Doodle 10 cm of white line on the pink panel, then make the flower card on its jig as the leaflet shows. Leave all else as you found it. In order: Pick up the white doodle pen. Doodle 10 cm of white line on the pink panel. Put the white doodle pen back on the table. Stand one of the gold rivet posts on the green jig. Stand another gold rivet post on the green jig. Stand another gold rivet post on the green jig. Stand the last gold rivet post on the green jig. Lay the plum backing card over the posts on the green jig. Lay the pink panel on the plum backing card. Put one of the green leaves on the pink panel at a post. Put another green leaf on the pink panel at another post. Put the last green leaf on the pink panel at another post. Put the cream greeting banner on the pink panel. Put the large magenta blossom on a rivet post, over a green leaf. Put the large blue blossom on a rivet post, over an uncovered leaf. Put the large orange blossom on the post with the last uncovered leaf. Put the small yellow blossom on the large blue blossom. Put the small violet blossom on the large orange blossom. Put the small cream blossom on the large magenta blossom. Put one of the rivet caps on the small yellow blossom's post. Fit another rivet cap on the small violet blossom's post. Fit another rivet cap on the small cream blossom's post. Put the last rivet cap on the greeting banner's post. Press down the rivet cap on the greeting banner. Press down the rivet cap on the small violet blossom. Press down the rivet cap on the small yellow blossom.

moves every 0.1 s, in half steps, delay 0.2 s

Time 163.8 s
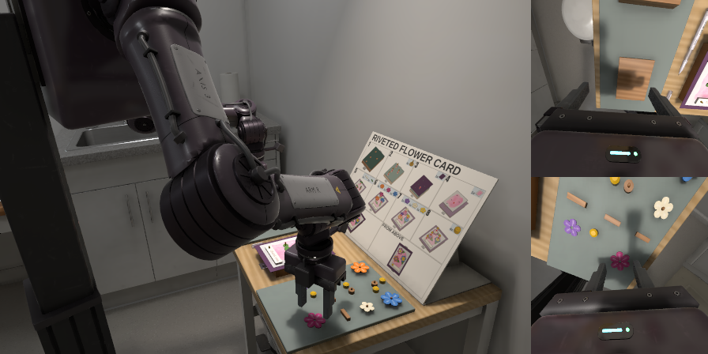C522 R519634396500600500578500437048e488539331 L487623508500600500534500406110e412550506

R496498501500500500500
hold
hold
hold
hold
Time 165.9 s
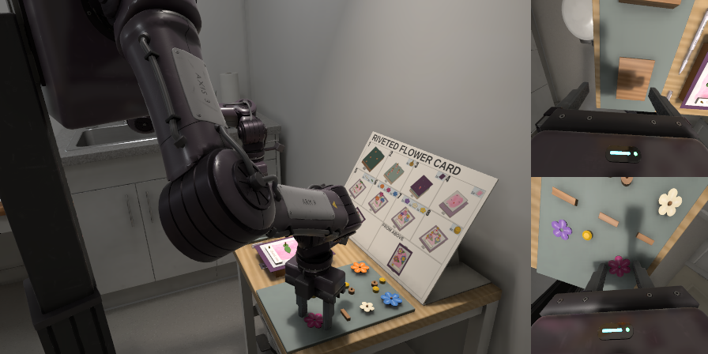C522 R519640396500600500577500436048e487540332 L487623508500600500534500406110e412550506

hold
hold
hold
hold
hold
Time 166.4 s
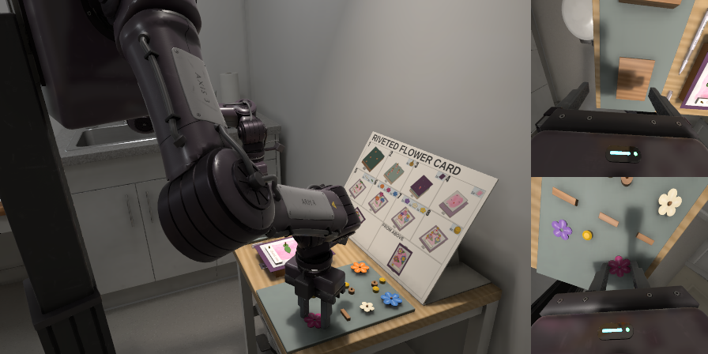C522 R519640396500600500577500436039e487540332 L487623508500600500534500406110e412550506

R498500500500500500496
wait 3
R498480502
R498462510
R497464538500508500500
R498472571500516500500
R499480592498520500500
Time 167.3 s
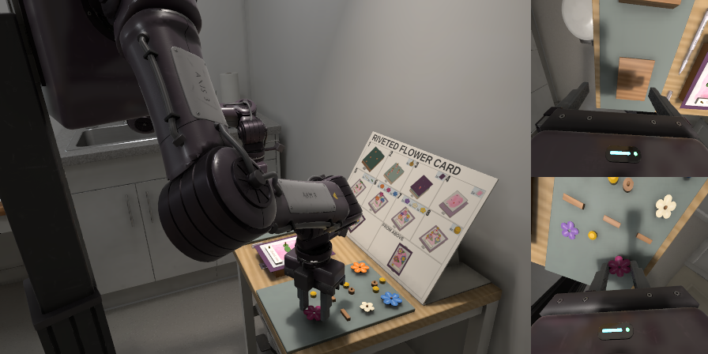C522 R519635398500600501576500435039e487539331 L487623508500600500534500406110e412550506

R500488598498522500500
R500490600500522500500
R498490600500522500500
R498490600500524500500
R498490600500524500500
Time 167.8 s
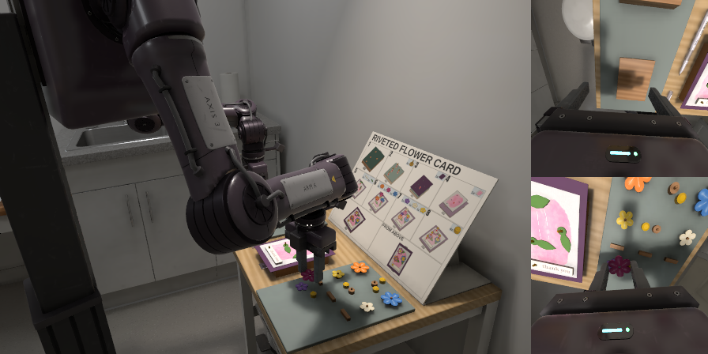C522 R520631425500600500562500421039e488553352 L487623509500600500534500406110e412550506

R498490598500522500500
R500490598500522498500
R498490596500522498500
R499494586502518500500
R499504559502514500500
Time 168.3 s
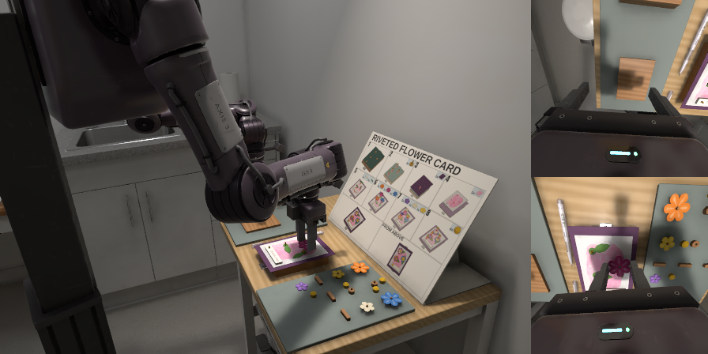C522 R520628453500600500542499409039e489558379 L487623509500600500534500406110e412550506

R501514533502508498500
R499510512
R500502500
R498500498500500500500
hold
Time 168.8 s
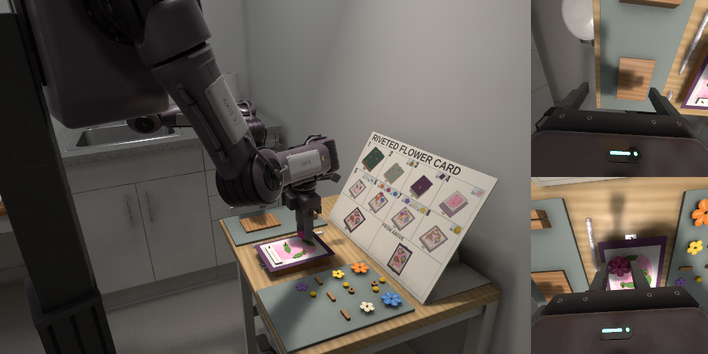C522 R520630465500600500534500406039e491557390 L487623509500600500534500406110e412550506

hold
R498498498
hold
hold
hold
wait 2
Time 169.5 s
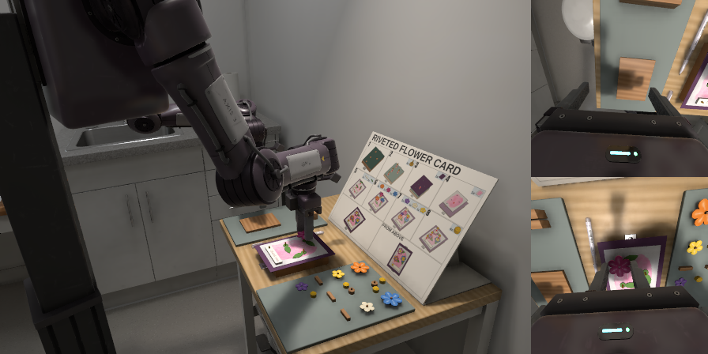C522 R520630465500600500534500406039e491557390 L487623509500600500534500406110e412550506

hold
hold
R498498498
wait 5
R501506496
R501514496500502500500
R499516496
R498514498
hold
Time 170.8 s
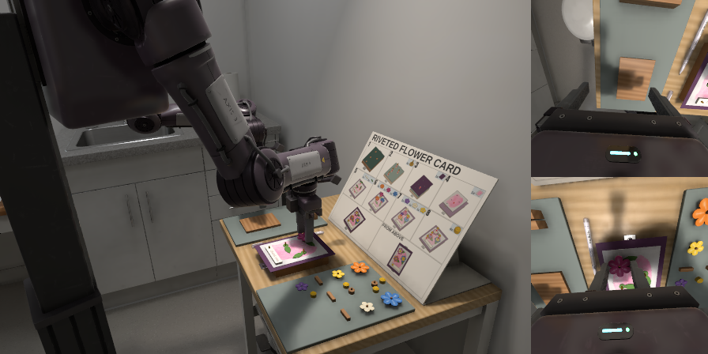C522 R521632464500600500534500406039e492556390 L487623509500600500534500406110e412550506

hold
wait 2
R498500498500500500510
R498500498500500500508
hold
hold
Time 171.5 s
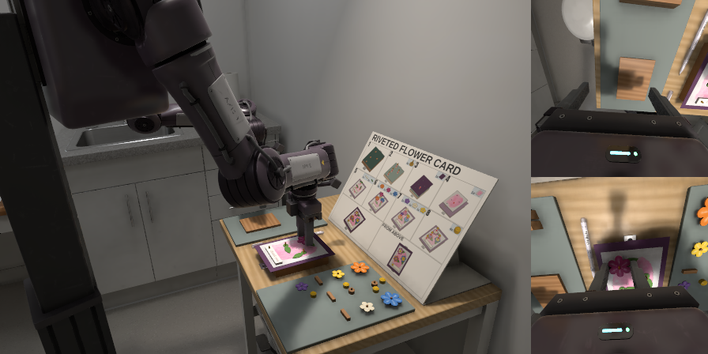C522 R520634464500600500533500406039e492556389 L487623509500600500534500406110e412550506

hold
hold
hold
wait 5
R498478498
R504460493500502500500
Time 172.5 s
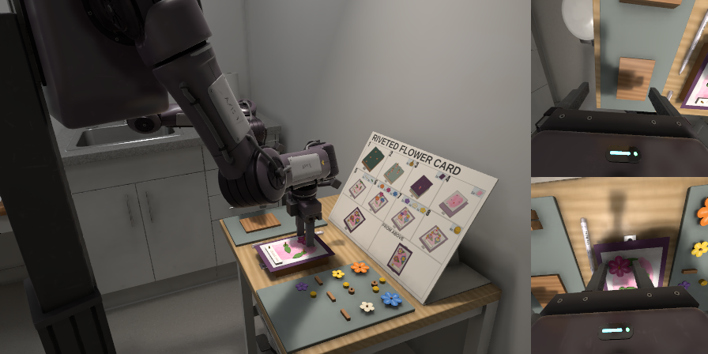C522 R520634464500600500533500406047e492556389 L487623509500600500534500406110e412550506

R522466466500512500500
R543482438500524500500e500504475
R555494420500530500500e506502464
R560500415500530500500e505500462
R559504415500532500500e505498462
